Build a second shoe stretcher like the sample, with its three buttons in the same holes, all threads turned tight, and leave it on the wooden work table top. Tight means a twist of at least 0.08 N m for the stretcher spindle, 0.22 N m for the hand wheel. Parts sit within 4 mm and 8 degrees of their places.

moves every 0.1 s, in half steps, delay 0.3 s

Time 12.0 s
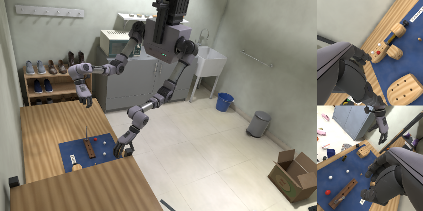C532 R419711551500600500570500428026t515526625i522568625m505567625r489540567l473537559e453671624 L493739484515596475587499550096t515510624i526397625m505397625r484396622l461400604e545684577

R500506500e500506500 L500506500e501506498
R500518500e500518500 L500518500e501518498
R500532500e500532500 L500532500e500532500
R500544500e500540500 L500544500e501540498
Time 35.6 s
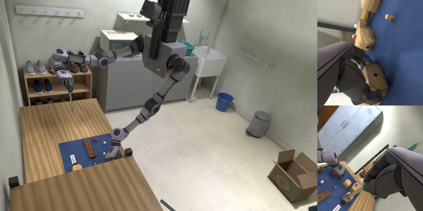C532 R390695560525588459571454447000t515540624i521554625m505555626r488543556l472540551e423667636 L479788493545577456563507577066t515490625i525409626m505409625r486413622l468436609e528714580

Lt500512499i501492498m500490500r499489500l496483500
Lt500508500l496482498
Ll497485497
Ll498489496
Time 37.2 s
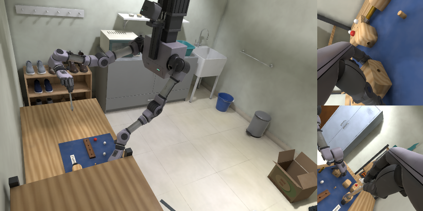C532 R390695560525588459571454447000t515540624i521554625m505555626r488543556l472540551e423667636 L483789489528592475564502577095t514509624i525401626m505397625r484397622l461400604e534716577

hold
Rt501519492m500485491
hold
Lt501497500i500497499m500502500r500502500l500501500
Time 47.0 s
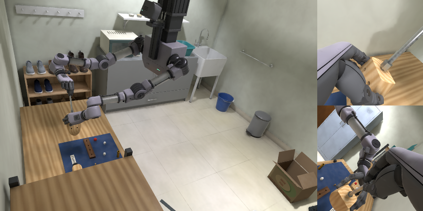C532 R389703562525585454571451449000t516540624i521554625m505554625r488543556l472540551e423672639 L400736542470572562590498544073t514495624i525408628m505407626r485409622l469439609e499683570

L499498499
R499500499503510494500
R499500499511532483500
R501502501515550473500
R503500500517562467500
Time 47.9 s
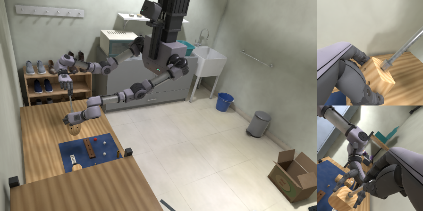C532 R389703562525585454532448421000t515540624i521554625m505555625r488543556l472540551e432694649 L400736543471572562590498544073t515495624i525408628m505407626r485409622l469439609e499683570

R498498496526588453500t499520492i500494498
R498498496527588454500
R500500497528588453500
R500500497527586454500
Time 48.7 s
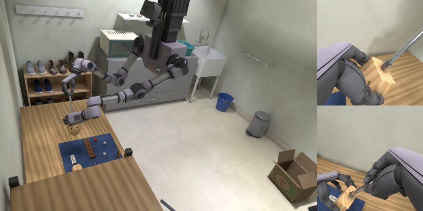C532 R389703561526584453409504458000t513539624i521553625m505555625r488543556l472540551e458701632 L400736542471573562590498544073t515495624i525408628m505407626r485409622l469439609e499683570

R499500499528586453500t503522491
R500500497528586453500
R500500497528586453500
R499500501524572460500
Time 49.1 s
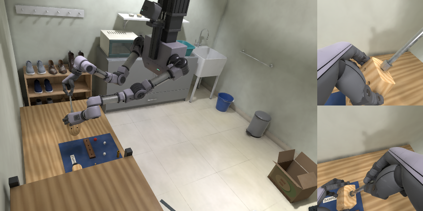C532 R389703561526584453412540524000t513539624i521552625m505555625r488543556l472540551e455688622 L400736542471573562590498544073t514495624i525408628m505407626r485409621l469439609e499683570

R499498501513540477500t504522491
hold
hold
R500500500
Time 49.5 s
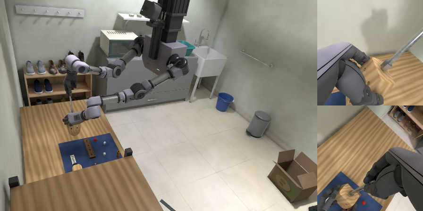C532 R388703561525585454455553572000t513539624i521553625m505555625r488543556l472540551e447671617 L399736542470573562590498544073t514495624i525408628m505407626r485409621l469439609e499683570

Rt502513495i500498499m500490495
R500500500500498500500t500502499i500499500m500498499
R501500499496484507500t500499500i500501500m500501500
R500500497485452524500
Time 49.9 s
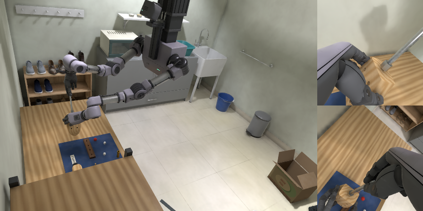C532 R389703561525585454457553573000t514539624i521553625m505555625r488543556l472540551e447671617 L399736542471573562590498544073t514495624i525408628m505407626r485409621l469439609e499683570

R501500499476426540500t500499500i500501500m500501500
R503500500474416547500i500501500m500501500
R501500501474414547500t500496500i500504500m500504500
R501500501474416547500t500494500i501507500m500507500r500498504l500499503
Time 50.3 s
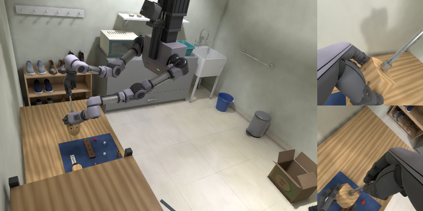C532 R389703561526585454434551556004t514537625i521554625m505557626r488543556l472540551e452682619 L399736542471573562590498544073t514495624i525408628m505407626r485409622l469439609e499683570

R501500501474416547500t501495500m500505500r500499505l501498505
R501500501473414546500t501498500m500501500r500499505l501498506
R500500500474416545500r500499505l500499505
R499500501473416546500r500499505l500500504
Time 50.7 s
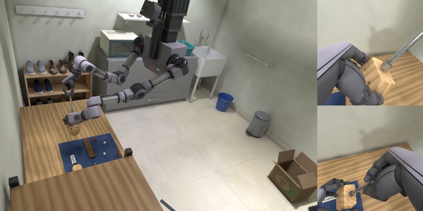C532 R389703561526585454403525492013t514532625i522559625m505562626r488542558l472539552e459698628 L400736542471573562590498544073t514495624i525408628m505407626r485409621l469439609e499683570

R500500500473414546500r500499504
R500500503474414545500r500499502
R499500501473414543500
R499500501473414543500
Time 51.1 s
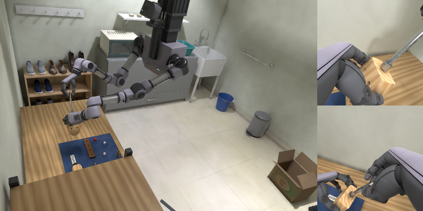C532 R390703561525585454427486433015t515531625i522562625m505562625r489541564l473538558e452705642 L400736542471573562590498544073t514495624i525408628m505407626r485409621l469439609e499683570

R497500503473416543500
R497500503474414545500
R496498502476418543500
R497496500477426539500
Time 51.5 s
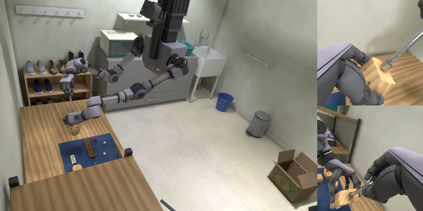C532 R390703561525585454492455411015t515531625i522562625m505562625r489540566l473538559e437699650 L400736542470573562590498544073t514495624i525408628m505407626r485409621l469439609e499683570

R496498502480436533500
R499500501485452524500
R500496500495476511500
hold
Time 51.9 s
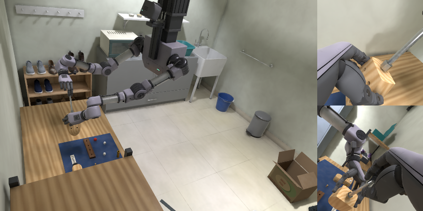C532 R389703562525585454554448434015t515531625i522562625m505562625r489540566l473538559e425680643 L399736542470573562590499544073t514495624i525408628m505407626r485409621l469439609e499683570

hold
Rt500501500i500499500m500499500
R499500501501502501500t500505500i500496500m500496500
R500500503501504501500t500506500i500495500m500495500
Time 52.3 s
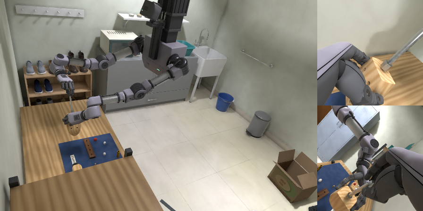C532 R389703562526585454568450447015t515531625i522562625m505562625r489540566l473538559e424673640 L400736542471573562590498544073t514495624i525408628m505407626r485409621l469439609e499683570

R500500503501504501500t500506500i499495500m500494500
R500500503501504501500t500506500i499494500m500494500
R499498501t500502500i499494500m500494500
R499500501501502499500t501505498i500498499m500498498
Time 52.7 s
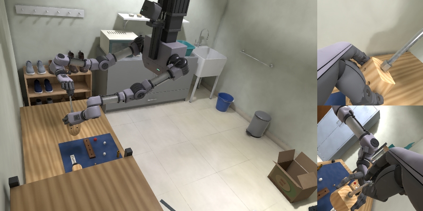C532 R389703562524585454568451445007t515536625i521558626m505558626r489540566l473538559e425676641 L400736542471573562590498544073t514495624i525408628m505407626r485409622l469439609e499683570

R499500499501502499500t502514495i500495497m500495496r500500498l500500499
R499500499501508496500t503522491i499493496m500492495r500500497l500500497
R500498500509536481500t502520493
R500500500517564467500t501515495m500493497r500500497
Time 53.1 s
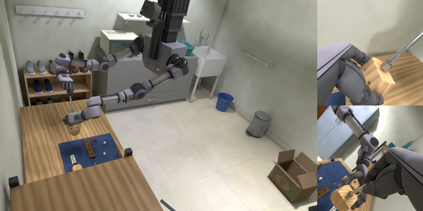C532 R389703563524586455567452443003t515537625i521554626m505555626r489540566l473538559e425678641 L400736542471573562590498544073t514495624i525408628m505407626r485409621l469439609e499683570

R503500500523578458500t502516494m500491496r500500497l500500498
R501498499523586455500t503518493i499491497m500490495l500500498
R501498496521588454500t503520491i499490496m500489494r500500497l500500498
R503498497523588453500l500501498
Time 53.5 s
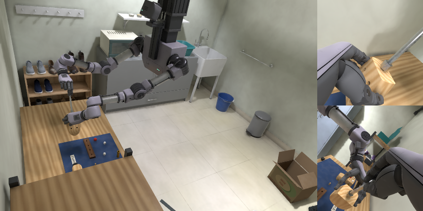C532 R389703563523586455535450421001t514539624i521554625m505555625r489540562l473538556e432694648 L400736543471573562590498544073t514495624i525408628m505407626r485409622l469439609e499683570

R500498497524586454500r500501497l500501498
R498498496523586455500t503520492l500501498
R500498497523588455500
R500500497526586455500r500501499l500501498
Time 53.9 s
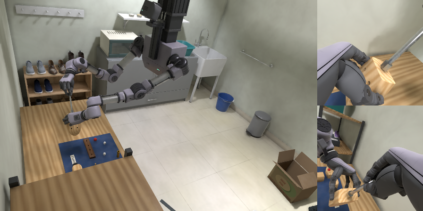C532 R390703562524586455463465414000t514539624i521554625m505555625r489540559l473539554e447705647 L400736543471573562590498544073t514495624i525408628m505407626r485409621l469439609e499683570

R497498497527588454500
R497498497526586455500
R500498497526586455500r500501499
R500498497527584454500
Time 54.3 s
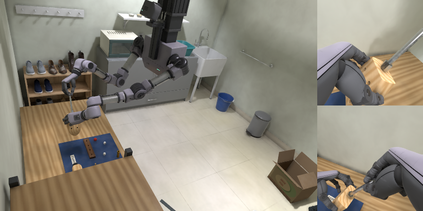C532 R389703562524585454411501455000t514539624i521554625m505555625r488541557l472540551e459702633 L400736542471573562590498544073t515495624i525408628m505407626r485409621l469439609e499683570

R497498497526584453500
R496498499524586454500
R497498500526586455500
R499498501524584457500
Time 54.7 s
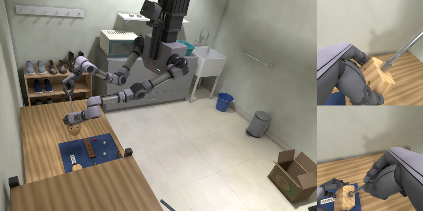C532 R389703562524586454409536521000t514539624i521554625m505555625r488543556l472540551e457689622 L400736542471573562590498544073t514495624i525408628m505407626r485409621l469439609e499683570

R499498501516558471500
R500498503507524487500
R501500501t503519493i499492497m500490495
Rt503514495i500494498m500492497
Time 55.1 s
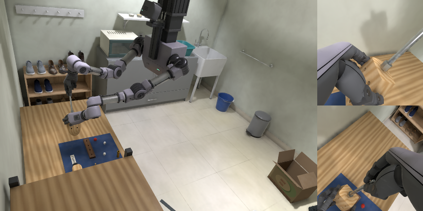C532 R389703562523586454454551573000t514539624i521554625m505555625r488543556l472540551e447671617 L399736542470573562590499544073t514495624i525408628m505407626r485409621l469439609e499683570

Rt502512496i500495498m500493497
Rt501505498i500498499m500497498
R500500500499496501500t499500500i500499500m500500499
R499500499492468517500i500500499m500501500
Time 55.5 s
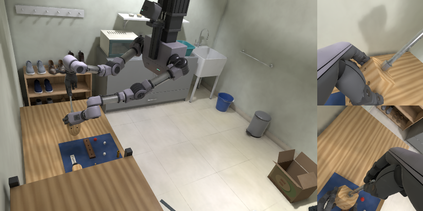C532 R389703562523586455459551576001t515539624i521554625m505555625r488543556l472540551e447671617 L399736542471573562590499544073t514495624i525408628m505407626r485409621l469439609e499683570

R500498497481434534500t500500499i500501500
R503500500476418543500t500500499m500501500
R501500501476414546500t500498500i500502500m500502500
R501500501477414547500t500495500i501505500m500506500r500499502l500499502
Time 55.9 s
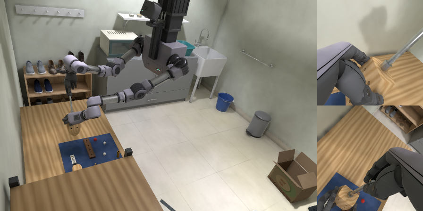C532 R388703561524586455443550565004t514537625i521555625m505556625r488543556l472540551e451679618 L399736542471573562590499544073t514495624i525408628m505407626r485409621l469439609e499683570

R503500500477412547500t501494500r500499505l500499504
R501500501476414546500t501496500m500503500r500497506l501498506
R500500500474414545500t501499500i500502500r500498506l500498505
R501500501476412546500r500499505l500499504
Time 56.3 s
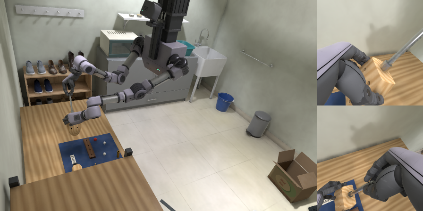C532 R389703562524586455404528503011t514534624i521559625m505560625r488542557l472539552e460696626 L400736542471573562590498544073t514495624i525408628m505407626r485409621l469439609e499683570

R501500501476412546500r500500504l500500503
R500500500474412545500
R499500501474412545500
R497502503476412543500
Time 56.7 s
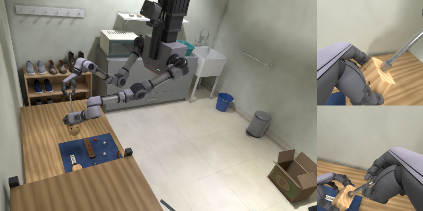C532 R390703562523586455420491441015t515532624i522562625m505562625r489540564l473537558e455705639 L400736542471573562590498544073t514495624i525408628m505407626r485409621l469439609e499683570

R497500503476412543500
R497498503474412545500
R499500501474412545500
R497500500477418542500
